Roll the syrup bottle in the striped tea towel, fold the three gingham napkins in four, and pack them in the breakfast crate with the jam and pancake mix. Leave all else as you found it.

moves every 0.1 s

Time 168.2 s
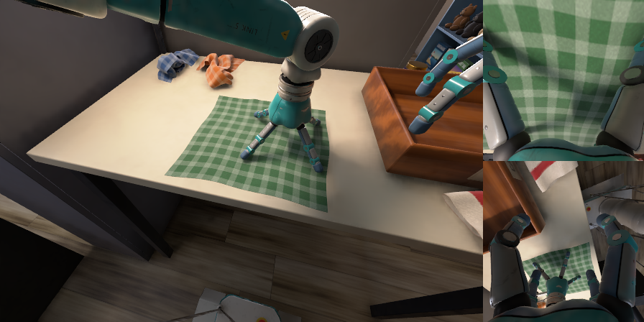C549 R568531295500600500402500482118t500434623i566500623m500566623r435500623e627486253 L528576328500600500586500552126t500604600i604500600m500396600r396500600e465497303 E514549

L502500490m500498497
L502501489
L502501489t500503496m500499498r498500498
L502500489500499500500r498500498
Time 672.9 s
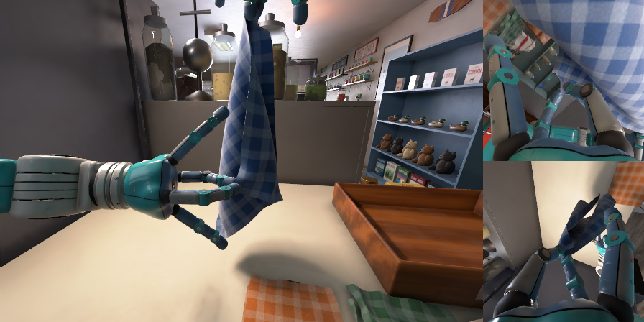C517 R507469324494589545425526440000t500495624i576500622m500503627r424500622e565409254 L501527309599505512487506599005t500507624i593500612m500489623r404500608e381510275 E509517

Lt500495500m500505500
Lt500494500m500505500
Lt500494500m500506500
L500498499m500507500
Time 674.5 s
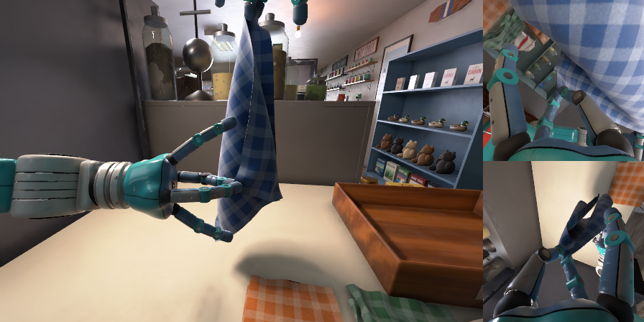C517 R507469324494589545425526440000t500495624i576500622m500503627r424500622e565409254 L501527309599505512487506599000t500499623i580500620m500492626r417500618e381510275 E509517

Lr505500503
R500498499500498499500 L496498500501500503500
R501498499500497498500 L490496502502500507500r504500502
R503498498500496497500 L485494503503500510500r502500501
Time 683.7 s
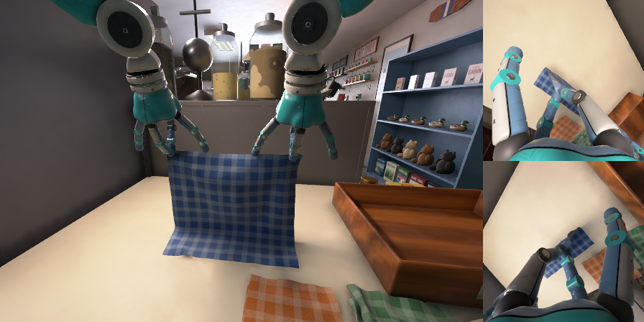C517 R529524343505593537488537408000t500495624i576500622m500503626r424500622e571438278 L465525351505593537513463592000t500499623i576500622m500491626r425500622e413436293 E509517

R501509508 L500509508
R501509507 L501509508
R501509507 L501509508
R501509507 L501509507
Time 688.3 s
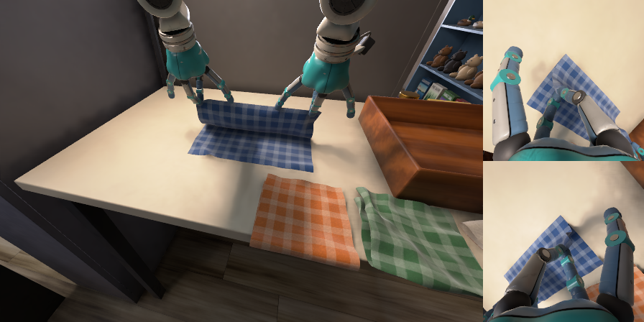C540 R542545347508594534478535409000t500495624i576500622m500503626r424500622e572452281 L479545361508594534522465591000t500499623i576500622m500491626r425500622e428447313 E514540

R498507489 L497507489
R498506490499500501500 L498507491499500500500
R497506491499500501500 L498507491499500501500
R498507491 L498507491499500501500
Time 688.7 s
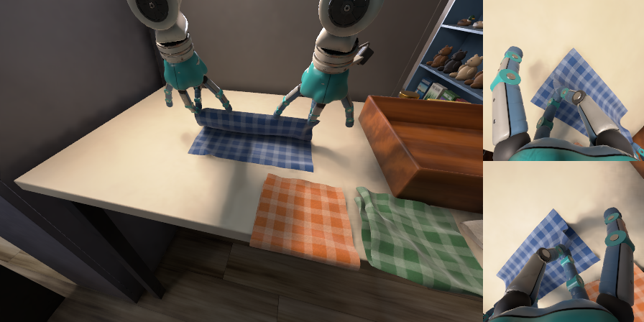C540 R541549343508594532478533408000t500495624i576500622m500503626r424500622e572453281 L478549357508594532522467592000t500499623i576500622m500491626r425500622e427448313 E514540

R498507490499500500500 L498506491499500500500
R498506491499500500500 L498506490498500500500
R497506491498500500500 L497506491
R498506491 L497507492e496507501
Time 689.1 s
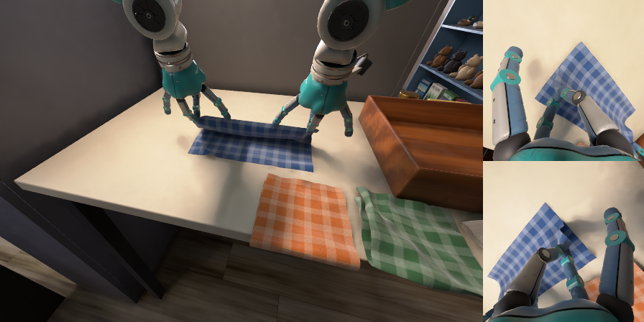C540 R540552340508595530478531408000t500495624i576500622m500503626r424500622e571453281 L477552354508595530523469592000t500499623i576500622m500491626r425500622e427449313 E514540

R498506492 L498507492499500500500e494509501
R498506492499500500500 L498506492e495508501
R498506491 L498505492499500501500e497507501
R499505492499500501500 L498504493499500501500e500505501
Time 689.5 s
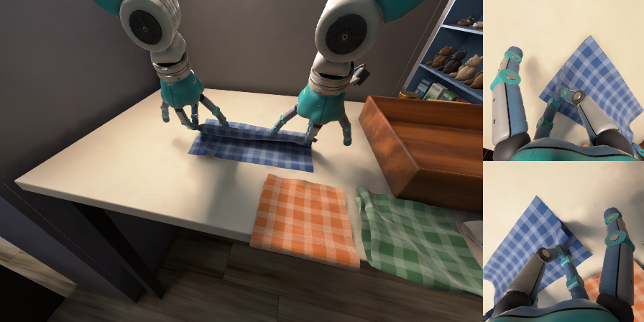C540 R539556336507595529477530407000t500495624i576500622m500503626r424500622e570454281 L476556351507595529523470593000t500499623i576500622m500492626r425500622e425453314 E514540

R499503495 L499503495
hold
hold
hold
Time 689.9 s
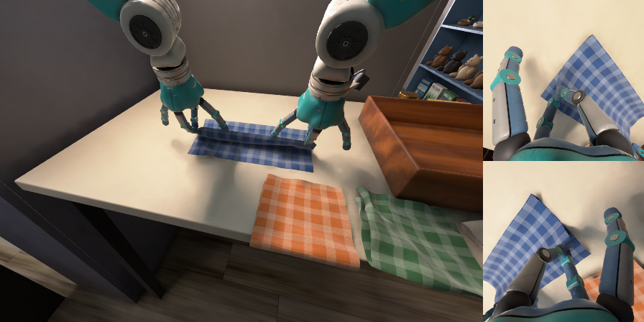C540 R539557335507596529477529407000t500495624i576500622m500503626r424500622e570455281 L476557350507596529523471593000t500499623i576500622m500492626r425500622e425453314 E514540

hold
R499500497 L499500497
R499503495 L499503495
R499504494499500500500 L498505494
R498505494 L498505493499500500500
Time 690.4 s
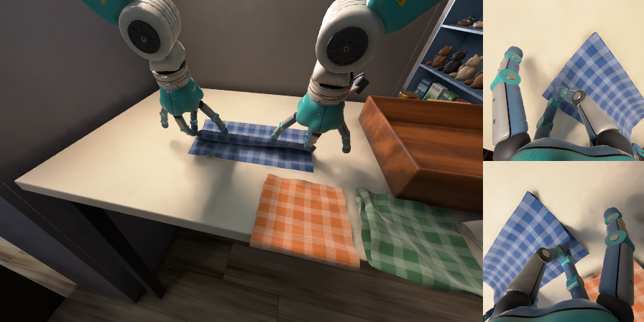C540 R539558334507596528477529407000t500495624i576500622m500503626r424500622e570455281 L476559348507596528523471593000t500499623i576500622m500492626r425500622e425454314 E514540

R498504495e501506501 L499504493
R498504494e504507501 L499504494
R499504494 L498505494
R499505495 L498505494
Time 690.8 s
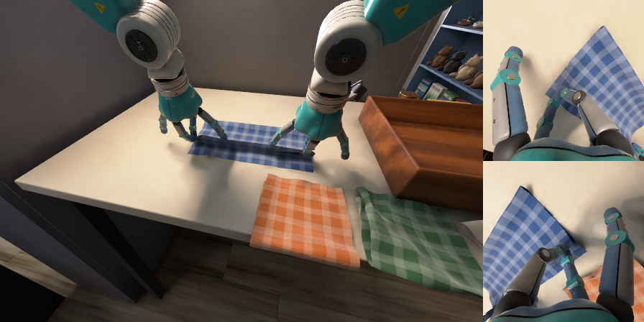C540 R538561332507596528477528407000t500495624i576500622m500503626r424500622e571457281 L475561346507596528523472593000t500499623i576500622m500492626r425500622e425456314 E514540

R498505495 L498505493
R498504494499500500500 L499504493499500500500
R499504494 L499504494
R499504494 L499504495
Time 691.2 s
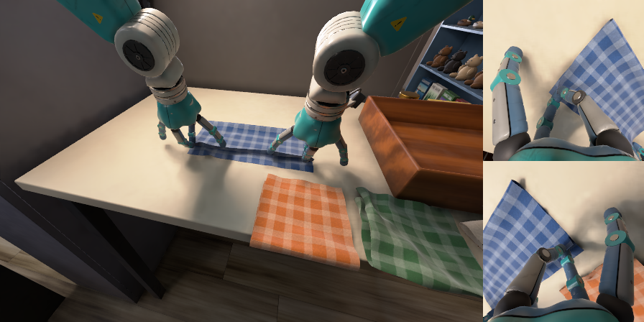C540 R538563330506596527477527407000t500495624i576500622m500503626r424500622e570458282 L475564343507596527523472593000t500499623i576500622m500492626r425500622e424457314 E514540

L499502496
hold
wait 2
L499499499
Rm500473483 Lt500486491m500526483
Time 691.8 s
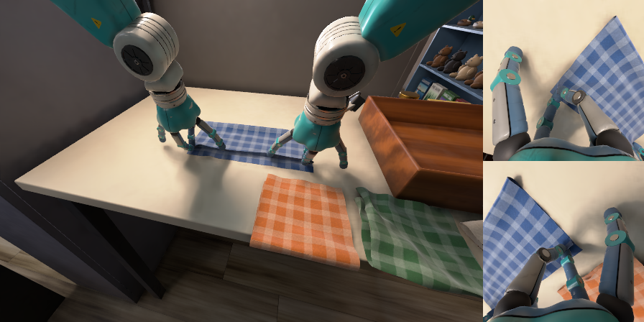C540 R537564329506596527477527407000t500495624i576500622m500503626r424500622e570459281 L474565342507596527523472593000t500499623i576500622m500492626r425500622e424458314 E514540

Rt500509493i505500497m500483490r495500497 Lt500494495i505500498m500518488r495500498
Rt500496497i514500492m500504498r488500493 Lt500510500i512500494m500502495r489500494
Rt500487499i515500491m500516497r484500490 Lt500518501i518500489m500490497r484500491
Rt500486499m500520497r488500492 Lt500520501i514500490m500487498r488500493
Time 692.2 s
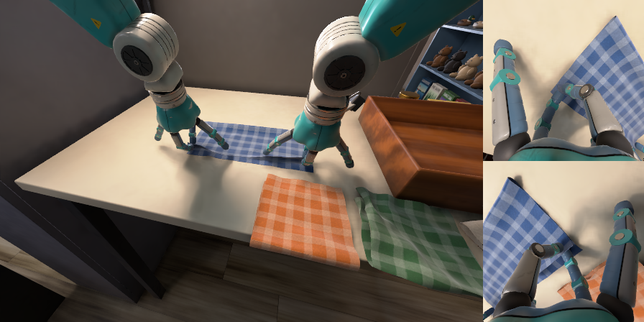C540 R537564329506596527477527407006t500488623i588500615m500507624r413500615e570458281 L474565342507596527523472593007t500510623i589500615m500490622r412500615e424458314 E514540

Rt500487500i510500492m500520495r491500493 Lt500517500i509500493m500486500r489500492
Rt500495500m500511499r494500495 Lt500507500i503500497m500493501r494500494
Rm500503500r496500497 Li503500497r496500497
Ri503500498r498500499 Lt500499500i503500497r497500497
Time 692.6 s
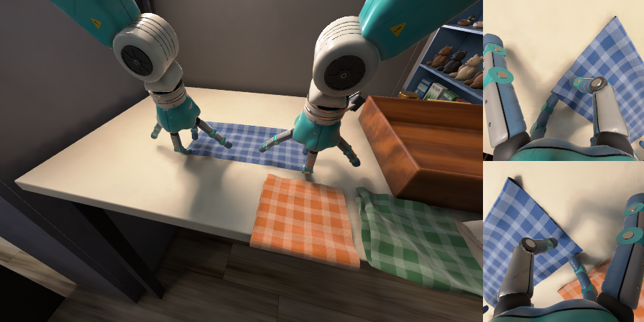C540 R537564329506596527477527407028t500480623i595500609m500521622r406500610e570458282 L474565342507596527523472593028t500521623i594500611m500480623r406500611e424458314 E514540

R499499498m500499501r499500499 Lr497500497
Rr499500499 L500498498
hold
R500498498 L500498498
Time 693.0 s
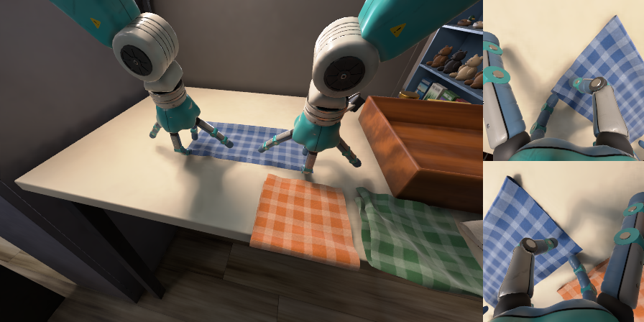C540 R537564329506596527477527407027t500480623i596500608m500520623r405500609e570458282 L474565342507596527523472593027t500520623i596500609m500480623r404500609e424458314 E514540

L499499498
R500498497 L499498497
R499498496 L499498496
R498497496 L499497495
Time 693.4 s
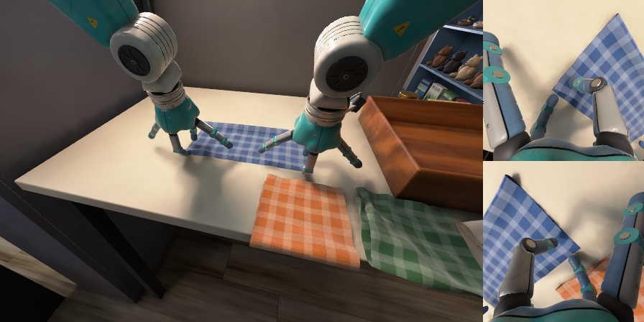C540 R537564328507596527477528407027t500480623i596500608m500520623r404500609e570458281 L474564341507596527523472593027t500520623i596500609m500480623r404500608e424458314 E514540

R498497495 L499497495
R499496495 L499496496
R499496495 L499496495
R499495496 L499496495
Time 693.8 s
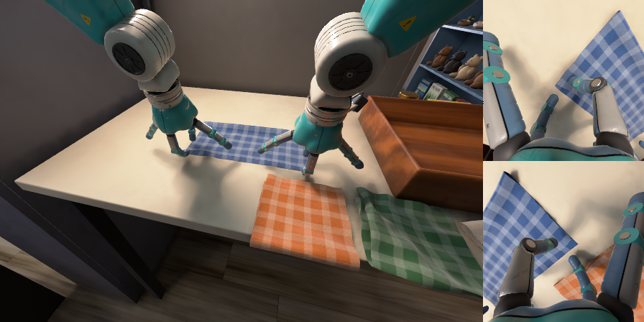C540 R537563326506596527477527407027t500480623i596500608m500520623r404500609e569456281 L474564339507596527523472593027t500520623i596500609m500480623r404500608e423457314 E514540

R499494496 L499494496
R499491497 L499491497
R499487496 L500487496
R499484496 L500484496e501486498
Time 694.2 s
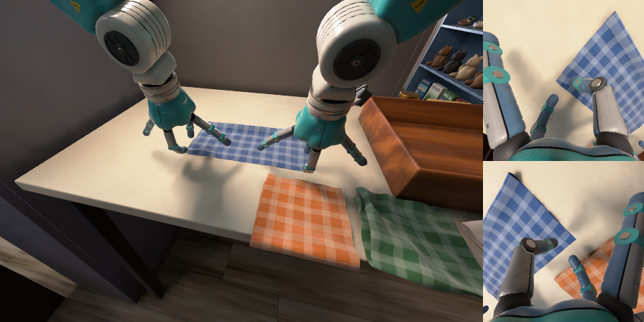C540 R536559325506596527477528407027t500480623i596500608m500520623r404500609e569453281 L473560338507596527523472593027t500520623i596500609m500480623r404500608e421455313 E514540

R499481497 L499481496e499484497
R500482497 L499481497
R500488498 L499487498
hold
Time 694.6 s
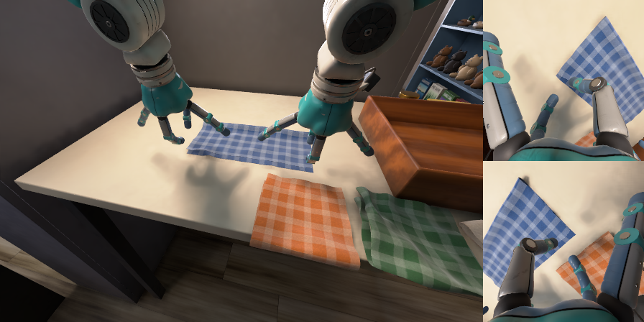C540 R536553324507596527477528407027t500480623i596500608m500520623r404500609e571447280 L473554337507596527523472593027t500520623i596500609m500480623r404500608e420449312 E514540

R500498500
hold
R500497499t500496500m500504500 L501499499500501501500t500504500m500496500
R502492496t500487500m500513500 L504497501499506502500t500513500m500488500
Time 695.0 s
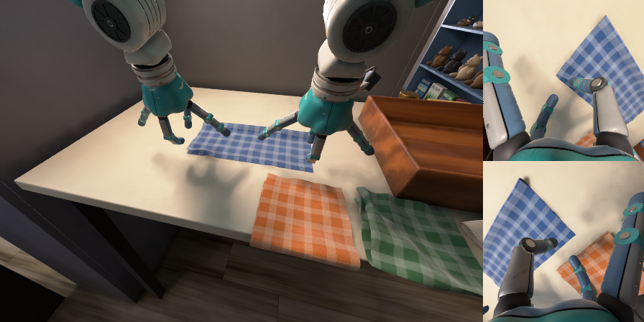C540 R537553324507596527477527407030t500478623i596500608m500522623r404500609e571447280 L473554337506596526524473593030t500522623i596500609m500478623r404500608e421449312 E514540

R506487494t500479500m500521500 L507494503499511503500t500520500m500480500
R508484492t500478500m500523500 L509493503499513503500t500525500m500474500
R508484492m500517500 L509495503498514503500t500527500m500471500
R508485492501500500500t500492500 L509495503498514503500t500524500m500474500
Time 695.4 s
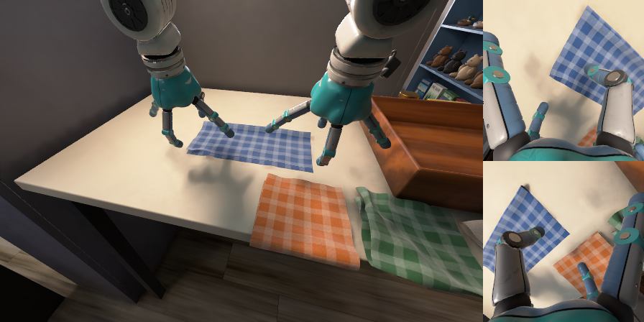C540 R540547321506596527477528407075t500455623i596500608m500544623r404500609e574441278 L477552339507597522543477587087t500551624i596500609m500450624r404500608e424447313 E514540

R508486491 L509496503498514503500e511498501
R508487490 L509496503499514503500m500491499
R509487491 L510496503499514503500
R509489490 L509497503498513503500
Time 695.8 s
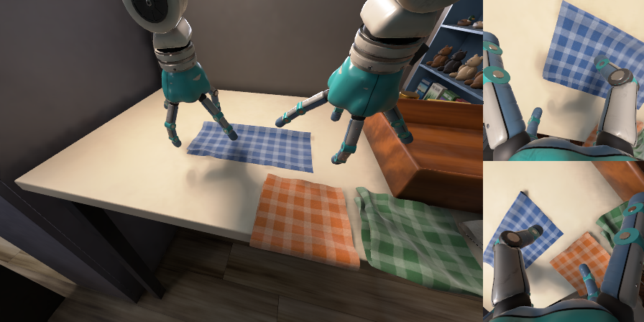C540 R544542318506596528477528407079t500454623i596500608m500546623r404500609e577435276 L481551341506598519561481577111t500562624i596500609m500438623r404500608e428447313 E514540

R508490490 L509497503498513504500
R508491490 L510497503499514504500
R509493489 L510498502499514503500
R509494489e511496496 L510498502498513503500
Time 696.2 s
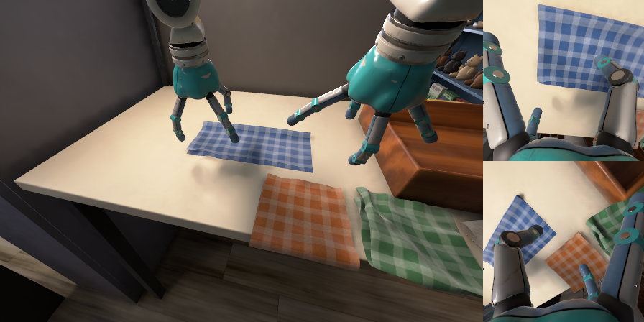C540 R547539313506596528477528407079t500454623i596500608m500546623r404500609e580430273 L485551342504599515576487563111t500562623i596500609m500437623r404500608e431449314 E514540

R509496489501500499500e514498496 L510498503498513503500
R509498489e514500497 L510499503498513503500
R509499488e515501497 L511500502499513502500
R509498488501500500500e517503497 L511500503499513501500
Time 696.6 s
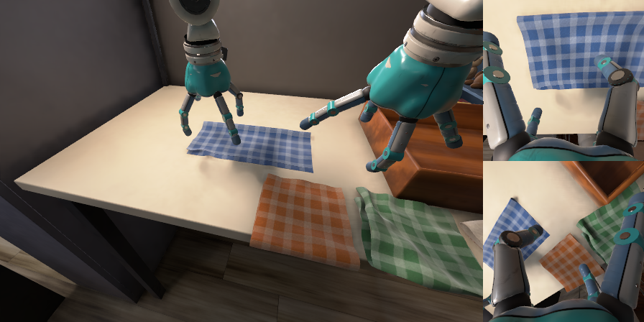C540 R551538309507596529477530407079t500454623i596500608m500546623r404500609e586430272 L490551344503599512588492547111t500562623i596500609m500437623r404500608e435452314 E514540

R509499487e516501496 L510500503499512501500
R510499487501500500500 L510501503498512501500
R510499487 L511501502498512501500
R509499487 L511502502499512501500
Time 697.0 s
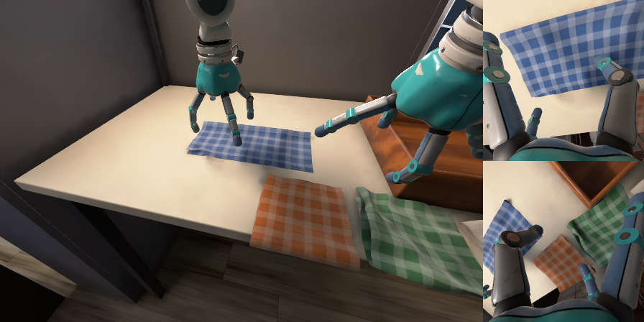C540 R556538304507595530477531408079t500454623i596500608m500546623r404500609e592430270 L495552345503600508595494531111t500562623i596500609m500437623r404500608e438456315 E514540

R510500486501500499500 L511503502499513501500
R510500485e515504496 L511504502499513501500
R510500485e521508495 L512505503499512501500
R511501485501500500500 L512505503498512501500
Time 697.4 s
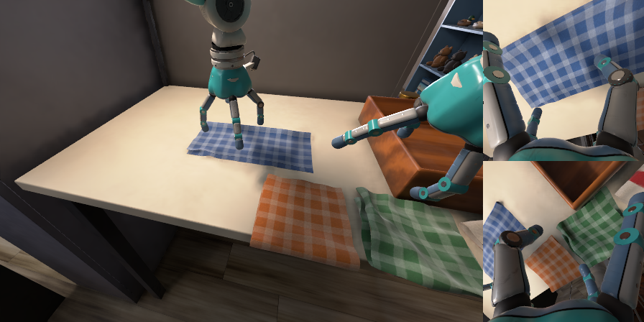C540 R560539298508595531478532408080t500453623i596500608m500546623r404500609e599431268 L500555346503600506599497512111t500562623i596500609m500437623r404500608e442461315 E514540

R511501484 L512505502498512501500
R510501484 L512506502499512501500
R510501484 L512506502499512501500
R511502483501500500500 L512507502499513501500
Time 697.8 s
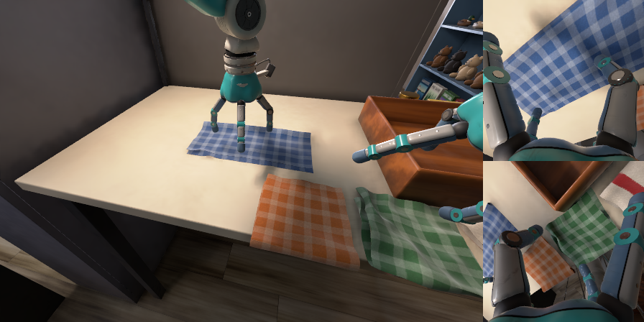C540 R565540291507594532478533408080t500453623i596500608m500546623r404500609e605433265 L505558347502600502600498494111t500562623i596500609m500437623r404500608e448467314 E514540

R511503483 L512507502499513501500
R511504483501500499500 L512507502498512502500
R510503484e520514492 L512507502499511501500
R506502489 L508504501500507500500
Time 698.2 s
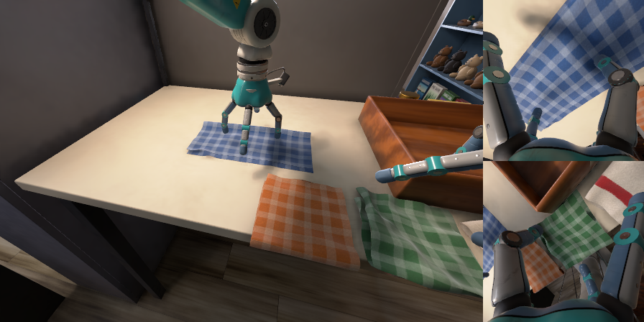C540 R569542285508594533478534409080t500453623i596500608m500546623r404500609e612437262 L510561349500600500597500477111t500562623i596500609m500437623r404500608e455474312 E514540

R502500495
L499498499500500500500
L499499499
hold
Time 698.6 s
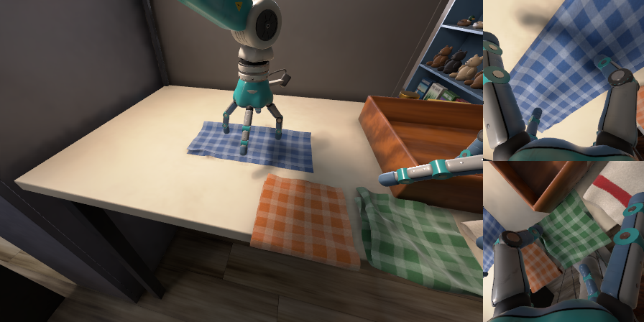C540 R569542285508594533478534409080t500453623i596500608m500546623r404500609e614438262 L510561349500600500597500476111t500562623i596500609m500437623r404500608e456475312 E514540

hold
L500501500
L499504500
L500506499
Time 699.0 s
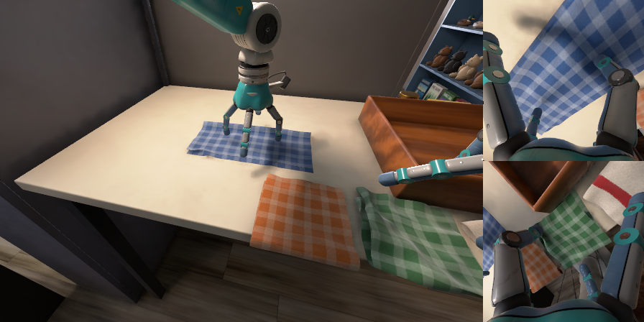C540 R569542285508594533478534409080t500453623i596500608m500546623r404500609e614438262 L510563349500600500597500476111t500562623i596500609m500437623r404500608e457476312 E514540

L500506500
L499506500
L499505500
hold
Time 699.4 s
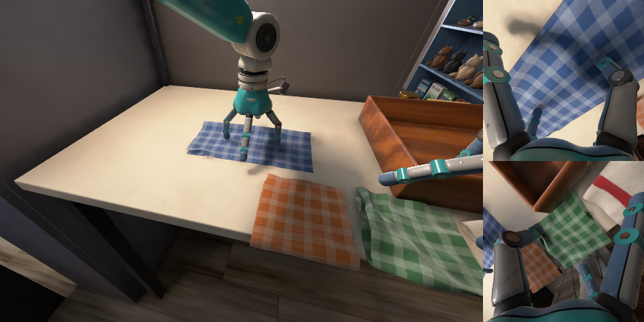C540 R569542285508594533478534409080t500453623i596500608m500546623r404500609e614438262 L510566349500600500597500476111t500562623i596500609m500437623r404500608e458478311 E514540

L500500499
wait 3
L500499499
L500500499
L500501499
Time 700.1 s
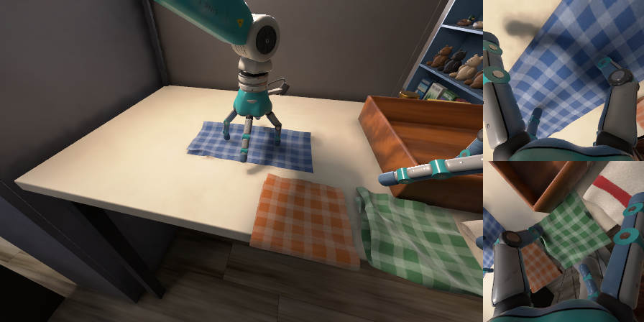C540 R569542285508594533478534409080t500453623i596500608m500546623r404500609e614438262 L510567349500600500597500476111t500562623i596500609m500437623r404500608e458479311 E514540

hold
L500500499
L500500499
L500501499
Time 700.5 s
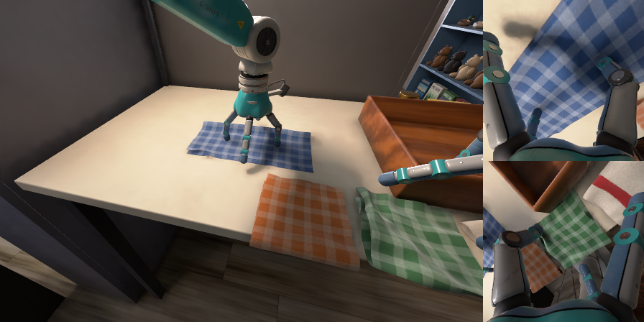C540 R569542285508594533478534409080t500453623i596500608m500546623r404500609e614438262 L511567349500600500597500476112t500562623i596500609m500437623r404500608e458479311 E514540

hold
hold
hold
L498500499
L497500500500500500500
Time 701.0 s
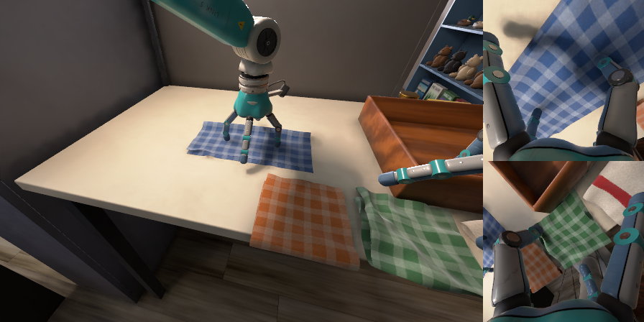C540 R569542285508594533478534409080t500453623i596500608m500546623r404500609e614438262 L510567349500600500597500476112t500563623i596500609m500437623r404500608e458480310 E514540

L495500500m500501501
L494500500
L493500501500500500500
L493501501m500501500
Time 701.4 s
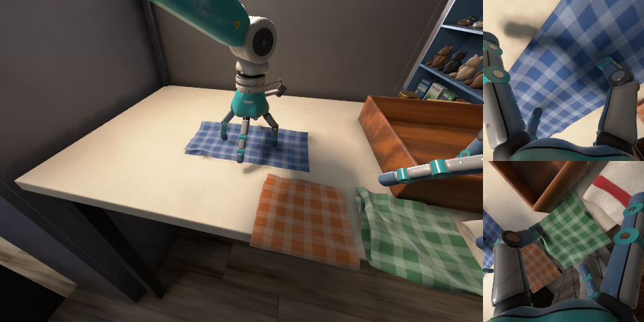C540 R569542285508594533478534409080t500453623i596500608m500546623r404500609e614438262 L508567350499600500597501476112t500563623i596500609m500438624r404500608e457479311 E514540

L492500500
L491500500
L489500500500500500500m500499500
L489500500
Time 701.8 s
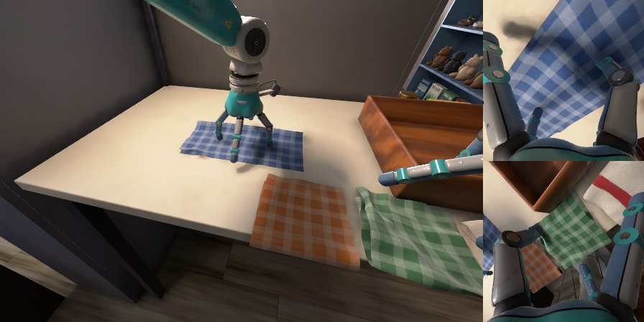C540 R569542285508594533478534409080t500453623i596500608m500546623r404500609e614438262 L505567350499600500597501476111t500563623i596500609m500439623r404500608e454478312 E514540

L488500500
L487500500t500499500m500499500
L489500500
Lm500499500
